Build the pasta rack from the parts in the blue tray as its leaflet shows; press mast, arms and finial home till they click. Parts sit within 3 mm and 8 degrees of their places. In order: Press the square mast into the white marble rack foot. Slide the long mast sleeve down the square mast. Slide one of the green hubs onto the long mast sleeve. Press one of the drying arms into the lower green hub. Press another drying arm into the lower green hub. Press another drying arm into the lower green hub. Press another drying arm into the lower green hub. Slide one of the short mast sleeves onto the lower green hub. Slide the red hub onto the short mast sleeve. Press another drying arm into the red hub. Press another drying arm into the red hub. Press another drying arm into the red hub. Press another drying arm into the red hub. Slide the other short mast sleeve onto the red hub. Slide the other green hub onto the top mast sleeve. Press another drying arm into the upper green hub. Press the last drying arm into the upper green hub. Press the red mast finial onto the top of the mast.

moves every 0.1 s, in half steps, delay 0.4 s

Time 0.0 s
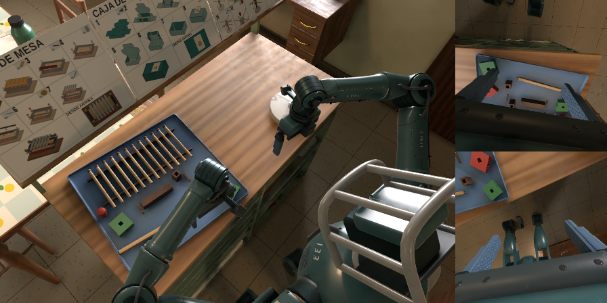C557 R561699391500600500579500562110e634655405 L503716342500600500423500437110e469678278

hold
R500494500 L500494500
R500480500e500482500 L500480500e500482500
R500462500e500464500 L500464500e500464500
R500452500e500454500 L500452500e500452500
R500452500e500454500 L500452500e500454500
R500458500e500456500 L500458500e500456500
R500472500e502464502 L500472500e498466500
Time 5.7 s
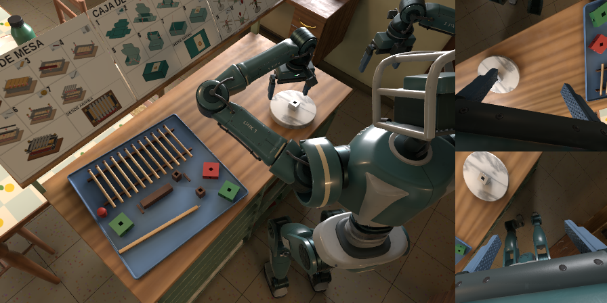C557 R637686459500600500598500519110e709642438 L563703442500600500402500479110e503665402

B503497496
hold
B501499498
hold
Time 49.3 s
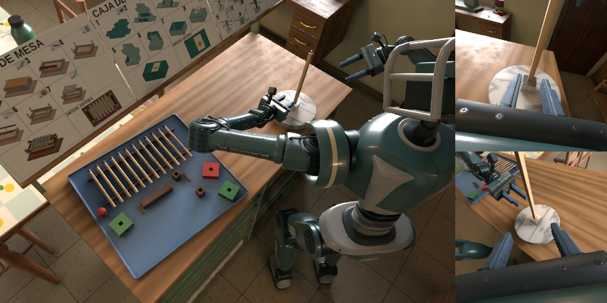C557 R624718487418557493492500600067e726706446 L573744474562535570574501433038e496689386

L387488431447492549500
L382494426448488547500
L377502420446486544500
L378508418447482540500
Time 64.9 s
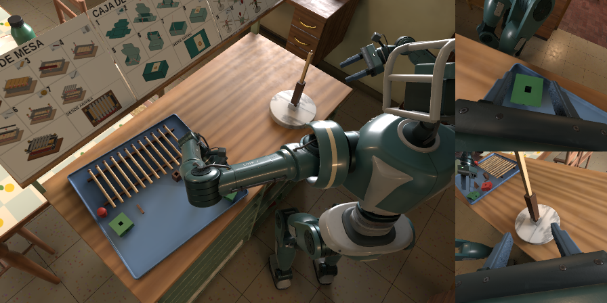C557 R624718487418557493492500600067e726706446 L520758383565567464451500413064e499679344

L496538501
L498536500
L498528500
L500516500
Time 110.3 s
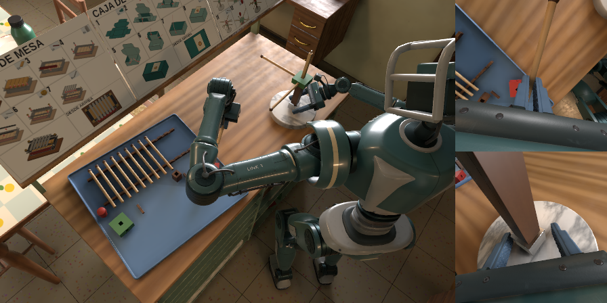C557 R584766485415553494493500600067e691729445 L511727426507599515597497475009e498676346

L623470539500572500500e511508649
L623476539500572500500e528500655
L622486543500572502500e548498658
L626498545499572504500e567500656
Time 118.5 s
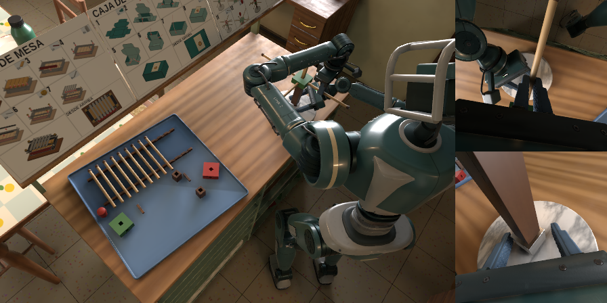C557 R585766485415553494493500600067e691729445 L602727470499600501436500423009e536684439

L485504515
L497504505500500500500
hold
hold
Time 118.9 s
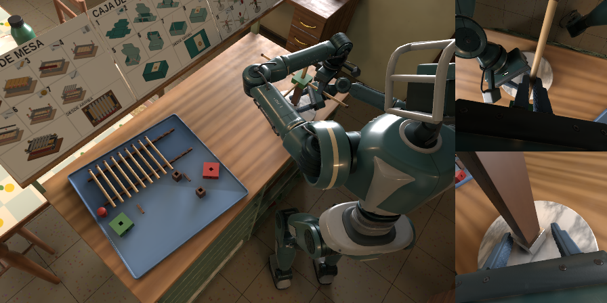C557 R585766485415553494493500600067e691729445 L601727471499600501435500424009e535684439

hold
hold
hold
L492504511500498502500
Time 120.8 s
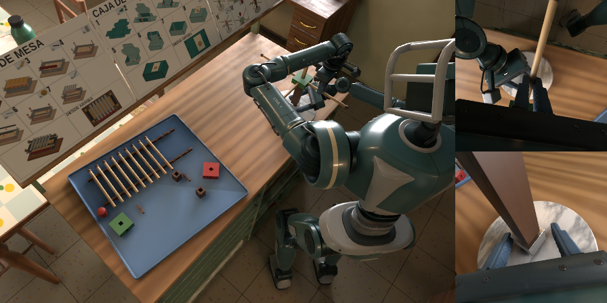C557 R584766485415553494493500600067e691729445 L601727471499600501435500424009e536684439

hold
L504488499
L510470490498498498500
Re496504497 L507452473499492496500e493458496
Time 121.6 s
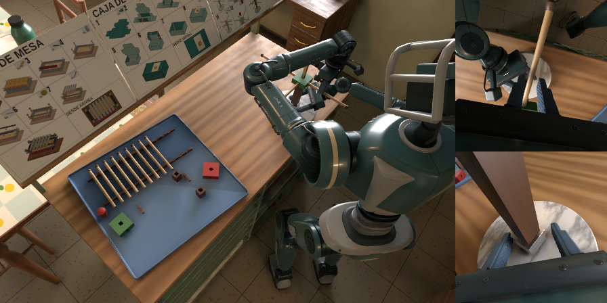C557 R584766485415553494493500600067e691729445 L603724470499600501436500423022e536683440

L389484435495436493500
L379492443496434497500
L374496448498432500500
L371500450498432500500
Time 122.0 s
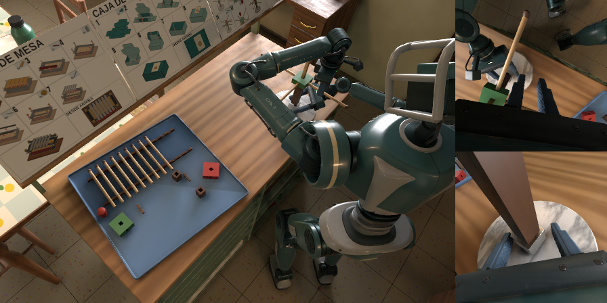C557 R585766485415553494493500600067e691729445 L594712455508600500458503409022e525676433

L371498450498432500500
L373498450498432502500
L373498450498432502500
L371498450496430501500
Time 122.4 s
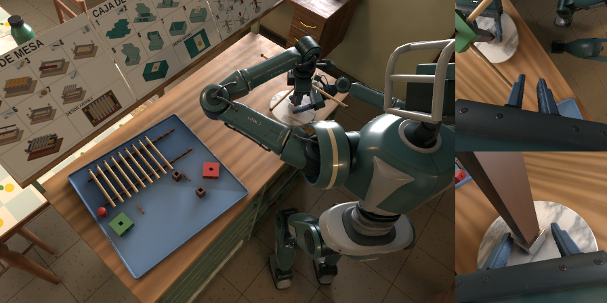C557 R585765485415553494493500600067e691729445 L573710444509600503498503400022e505677409

L369498449498432500500
L369500449498432502500
L371504452498432502500e520510388
L370516456498430502500e523510407
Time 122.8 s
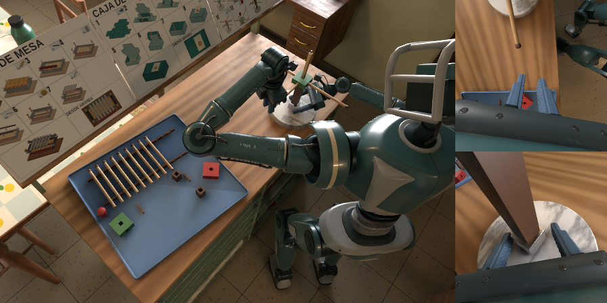C557 R585765485415553494493500600067e691729445 L544709431507599507550503414022e495679378

L371530460496428501500e526508422
L374548467496426501500e522500439
L379562472494426501500e516498458
L385578481494430501500e509498477
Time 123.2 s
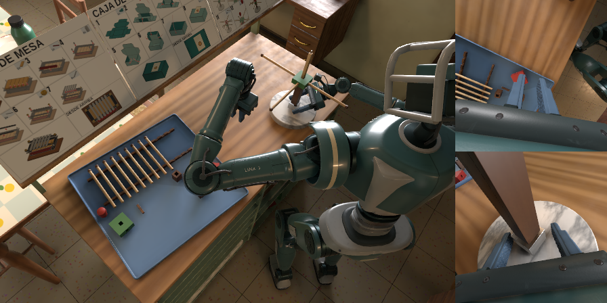C557 R585765485415553494493500600067e691729445 L518709420503600509585502448022e497680351

L394590487494432499500
L400602492494434499500
L405606497492436498500
L410606502494440499500
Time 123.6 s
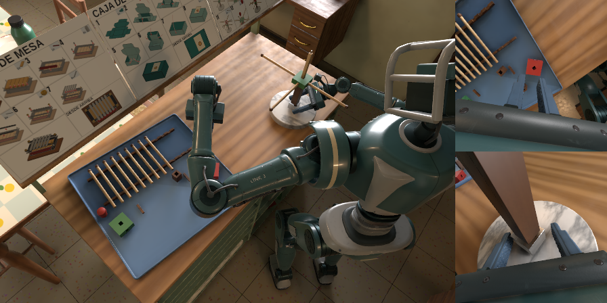C557 R585765485415553494493500600067e691729445 L494719412500600507600501497022e502681337

L415602506494446499500
L426592514496460499500
L440576523498474500500
L456558526
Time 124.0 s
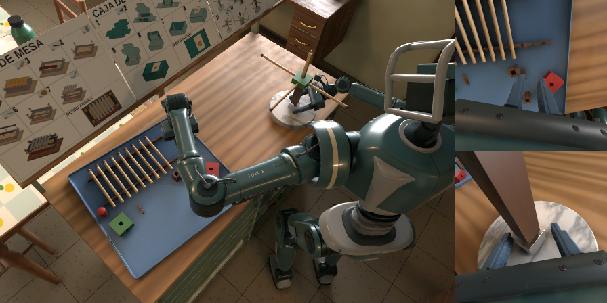C557 R585765485415553494493500600067e691729445 L474738409500600502591499542022e501680339

L469542522500496502500
L482524517
hold
hold
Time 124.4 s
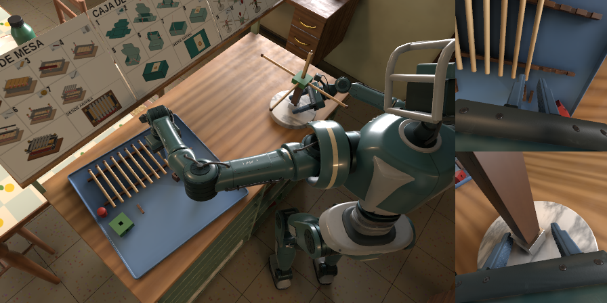C557 R585765485415553494493500600067e691729445 L460755411501600500577499564022e497680349

hold
hold
L490516510498498500500
L484528519
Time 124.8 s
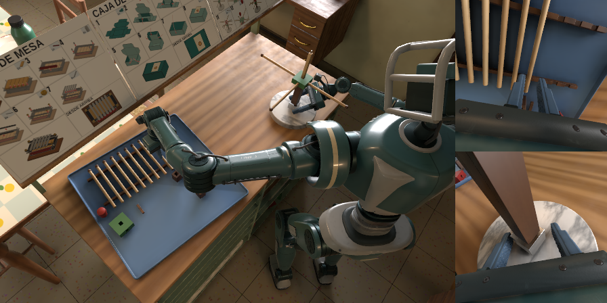C557 R585765485415553494493500600067e691729445 L457759414500600500576499565022e496681355

L481540523
L482544519
L487542512
L495536507
L499524504
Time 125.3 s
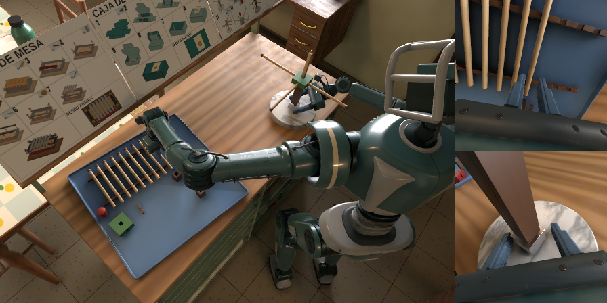C557 R585766485415553494493500600067e691729445 L456760414500600500576500565022e495682358

hold
hold
L499502504500500500478
hold
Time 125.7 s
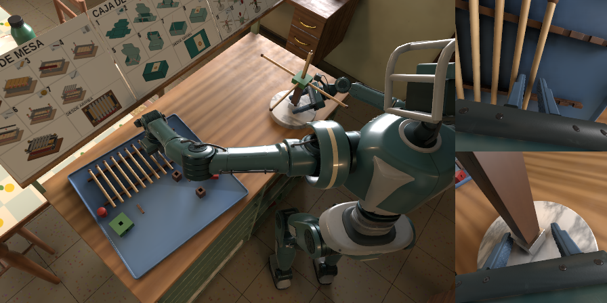C557 R585765485415553494493500600067e691729445 L453769417500600500576500565022e495683365

hold
hold
hold
hold
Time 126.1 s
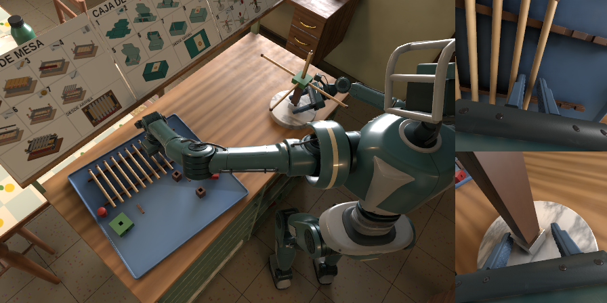C557 R585765485415553494493500600067e691729445 L453770417500600500576500565017e495683365

hold
hold
L500504502
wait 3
L504488499
L512470492
L523446486500502500500
L535432487500506500500e509492436
L549438502502516502500e509496445
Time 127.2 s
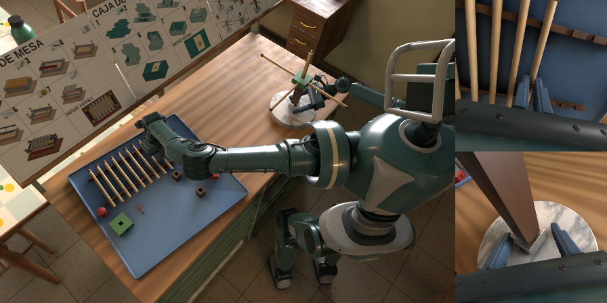C557 R585765485415553494493500600067e691729445 L453770417500600500576500565009e495683365

L563458523504528503500e507500465
L582486551505544505500e500498488
L596506570507554505500e498502510
L604512584511560506500e493504527
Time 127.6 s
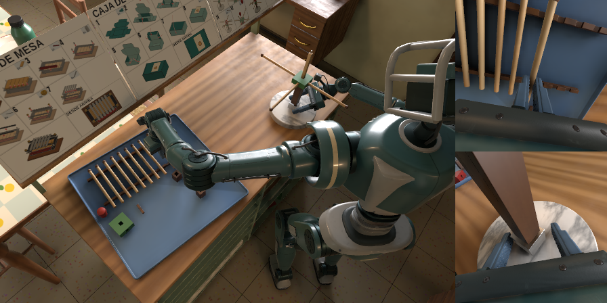C557 R584765485415553494493500600067e691729445 L457762415500600500576500565009e496681355

L603508588511558504500
L600498591510552502500
L597488595508546500500
L593474596506538499500
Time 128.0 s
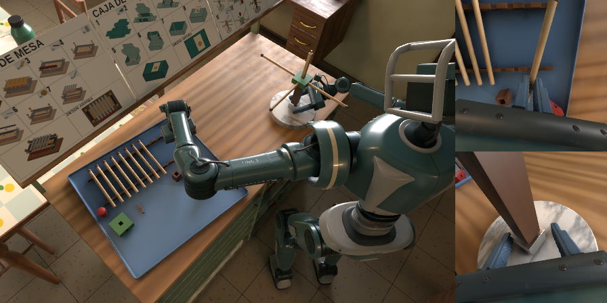C557 R585766485415553494493500600067e691729445 L474755423496600505592501540009e497681351

L584462598504530499500
L578450599502522498500
L574444598500516498500e505492597
L570440598500514498500e513486600
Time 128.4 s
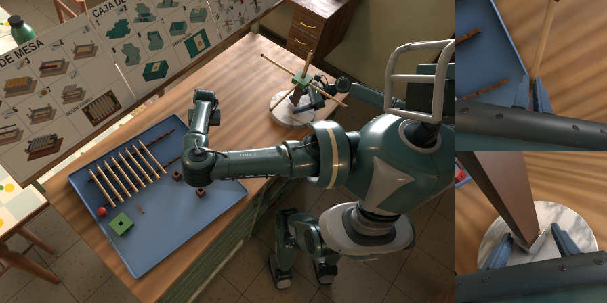C557 R585765485415553494493500600067e691729445 L495754441497599514600502503009e495682362

Re495504495 L568438597500512498500e521482600
L569440595500512498500e530482604
L570440598500512498500e537480601
L570440598500514498500e547476603
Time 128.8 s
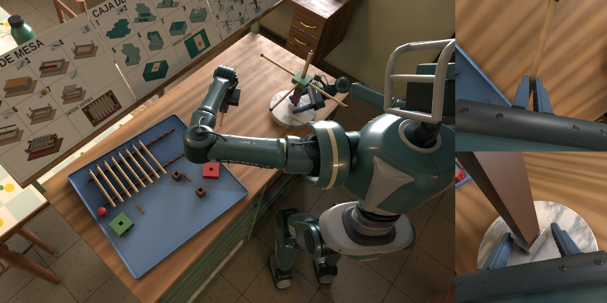C557 R585766485415553494493500600067e691729445 L512744460501599516599502485009e495682380

L570442598498514498500
L573444596498514498500
L579448593500514500500
L591456585500516500500
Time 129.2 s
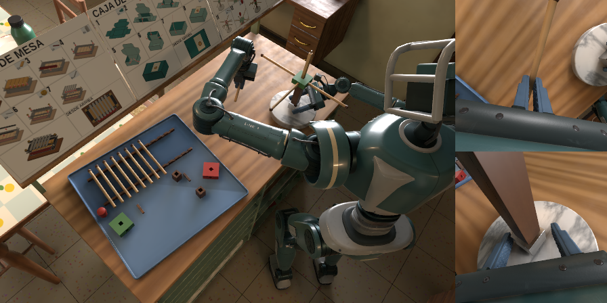C557 R584765485415553494493500600067e691729445 L527730480503599516597501476009e501678401

L603470576498516502500
L612490561494518501500
L621506547493520503500
L623524527493520505500
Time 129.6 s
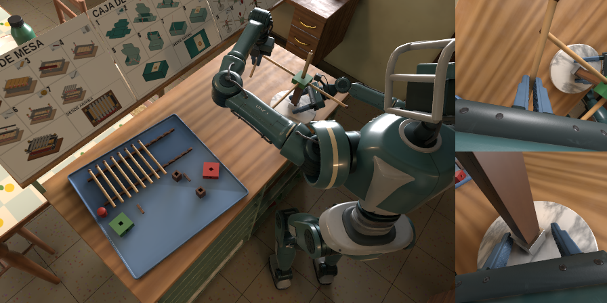C557 R584766485415553494493500600067e691729445 L540719497506599515595499468009e514673422

L624536514493520507500
L622544504493520507500
L620548500491520504500
L609546497493518505500
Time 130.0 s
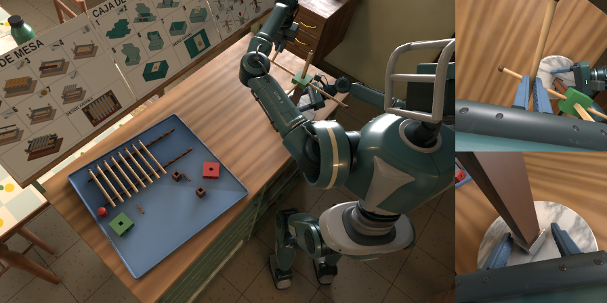C557 R585766485415553494493500600067e691729445 L566714511507599510589498454009e534670438

L591540496493514505500
L558530487495510505500
L525520476497508504500
L493512472
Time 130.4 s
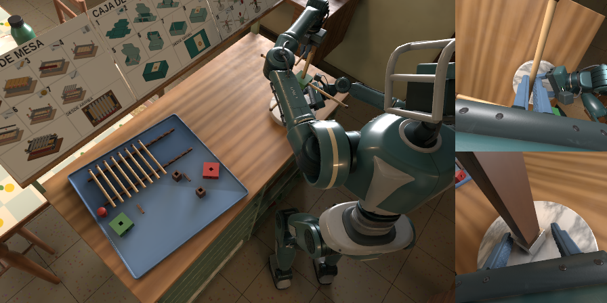C557 R584766485415553494493500600067e691729445 L592721512504600504582499442009e554673446

L479508473
L483506484
hold
hold
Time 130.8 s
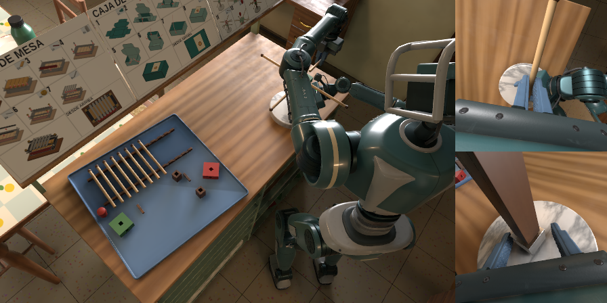C557 R585766485415553494493500600067e691729445 L605727510500600500577500436009e563675448

hold
hold
hold
hold
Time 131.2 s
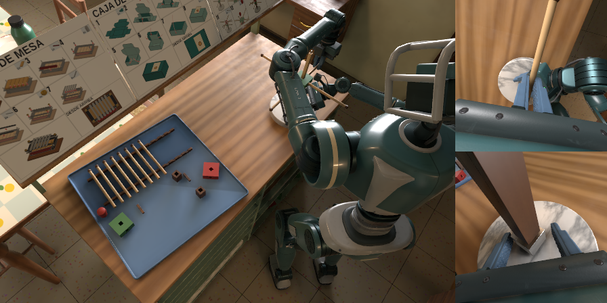C557 R584766485415553494493500600067e691729445 L603728504500600501576500435009e556675446

L497502505
hold
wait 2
L497504504498500500500
L494502501
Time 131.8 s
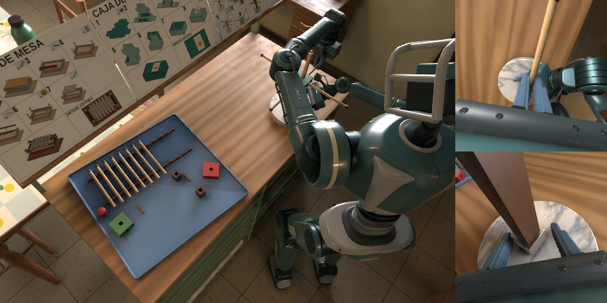C557 R585766485415553494493500600067e691729445 L603728505500600500576500435009e556675447

L493502496
L491502496
L491502496
L491504496
L491504496
L493504496
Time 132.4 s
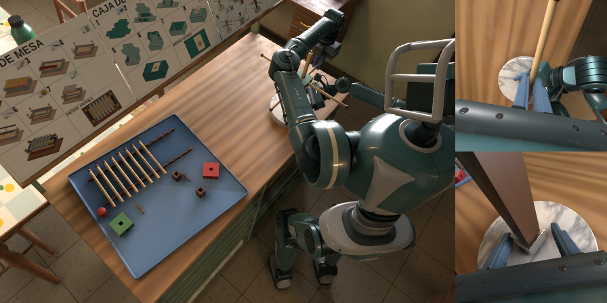C557 R585766485415553494493500600067e691729445 L602727504500600500576500435009e555675446

L491504496
L491504496
L491504496
L493502496
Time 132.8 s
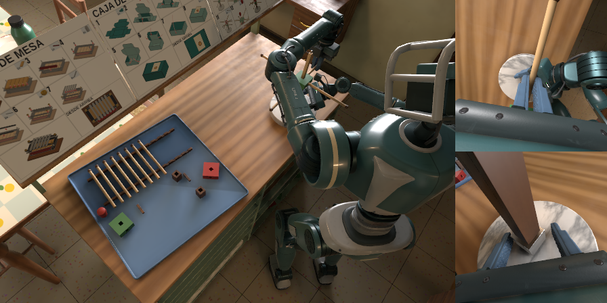C557 R585766485415553494493500600067e691729445 L600727502500600500576500435009e553675446

L491502496
L487504493
L485504491
L497504504
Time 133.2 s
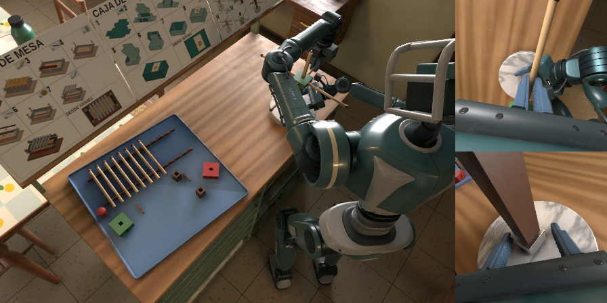C557 R585766485415553494493500600067e691729445 L599727501500600500576500435009e550675445

hold
hold
L497502504500500500500
hold
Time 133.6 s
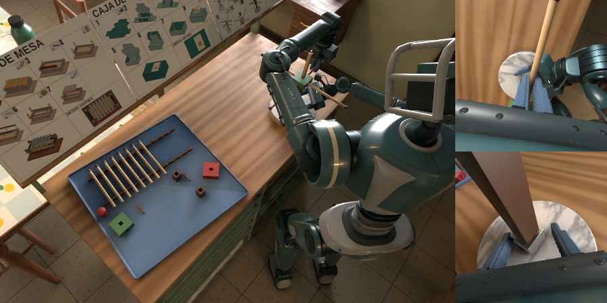C557 R585765485415553494493500600067e691729445 L599727500501600501576500435009e548675444

hold
L492504498
L487504493498500502500
hold
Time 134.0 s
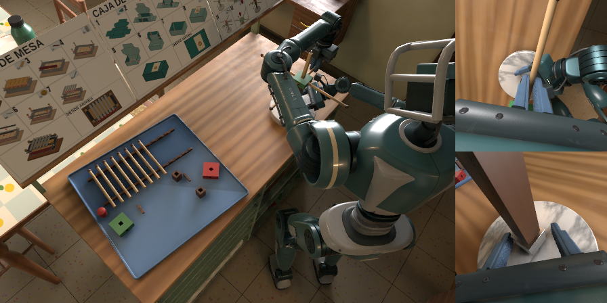C557 R584766485415553494493500600067e691729445 L599727500500600500576500435009e549675445

hold
L494506501496498501500
L500506508
hold
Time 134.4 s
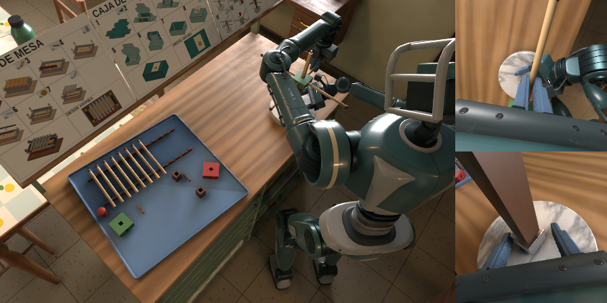C557 R585765485415553494493500600067e691729445 L599727500501600501576500435009e548675444

L501504506
hold
hold
L499502506500500500513
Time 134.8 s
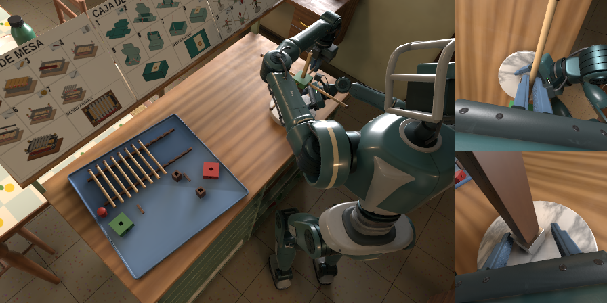C557 R585765485415553494493500600067e691729445 L599727500501600500576500435009e549675445

hold
hold
L497504504
hold
hold
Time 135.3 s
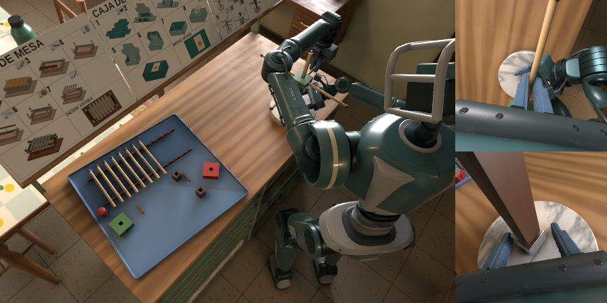C557 R584766485415553494493500600067e691729445 L599727501500600500576500435015e550675445

hold
L502488509
L505472515
L499458526500496502500
L481456535499490504518
L445464542500480508500
L413476546502474513500
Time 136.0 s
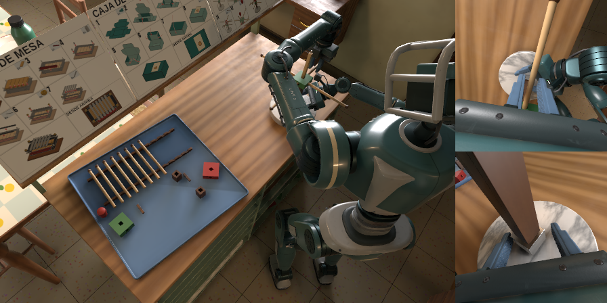C557 R584766485415553494493500600067e691729445 L599726501500600500576500435022e550675445

L394486540504474513500
L391492527504480511500
L396498500505496505500
L407502473506516499500
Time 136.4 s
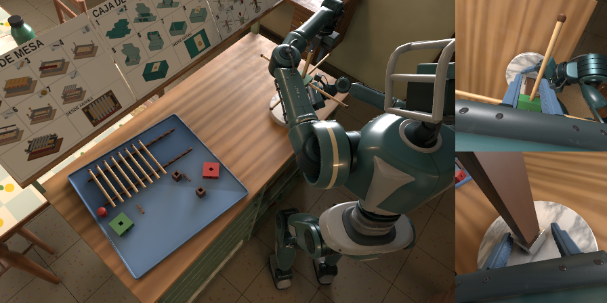C557 R585766485415553494493500600067e691729445 L595717507497600500581502441035e555670446

L422508444506538491500
L431512419505552487500
L436516404504562482500
L437516396502566480500
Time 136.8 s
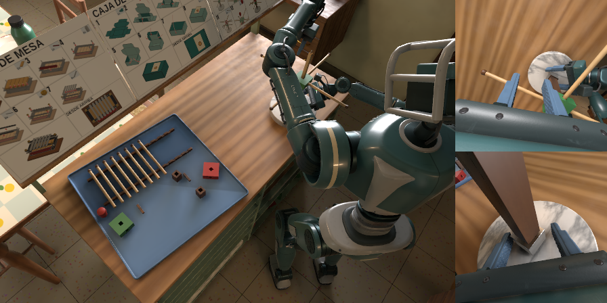C557 R585766485415553494493500600067e691729445 L576715511490599501588509453040e547668443

L438516394498568477500
L436516389496568479500
L436516389494562478500
L436518389494556478500
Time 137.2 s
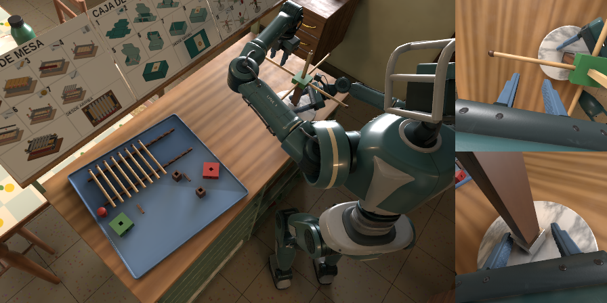C557 R585766485415553494493500600067e691729445 L559716495500600509567507426040e520671427

L436522389492548478500
L436524391492540480500
L436526391494528480500
L436530391494518478500
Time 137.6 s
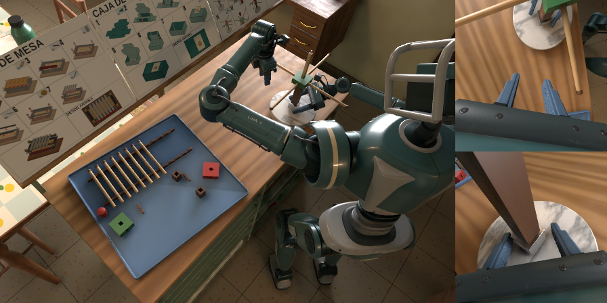C557 R585765485415553494493500600067e691729445 L548718474515599506532501405040e502677404

L438534394494504478500
L437536398494494476500
L438540400498484477500e516500377
L438542404500474478500e526502379
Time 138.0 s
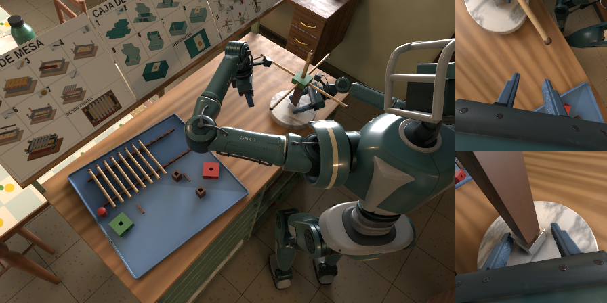C557 R585766485415553494493500600067e691729445 L533722448531595495499495400040e495680381

L439544406502464478500e538502379
L439546408504454478500e547498385
L441548409508450479500e554502392
L438548412510448480500e556506405
